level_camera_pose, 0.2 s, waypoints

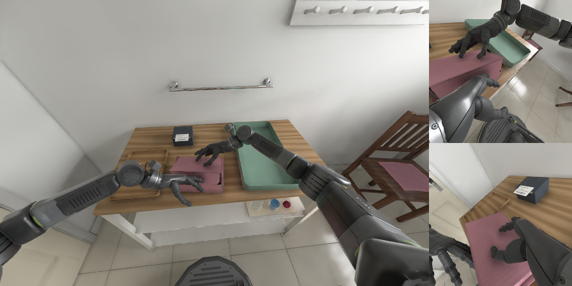R -40 514 407, -52 54 -67, -65 26 71, 73, tips 25 37 123, 24 98 126, 4 150 106, -18 143 100, -38 123 85. L -83 505 234, 57 62 -54, -48 -28 -83, 80, tips 15 -33 124, 21 -106 124, 5 -150 105, -24 -140 102, -38 -123 85. Base. Head -5 42. Camera 633, 0 69 73, 100 0 0
R490628352448554433435526571073t500500500i500500500m500500500r500500500l500500500 L479626308557562446452472417080t500500500i500500500m500500500r500500500l500500500 B500500500 E500500

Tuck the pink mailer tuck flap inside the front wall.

R490630351449554433435527571076t490496502i500501500r500500501l500500501 L479625309556563446452472417080i500499500m499500501r504495494 E499499
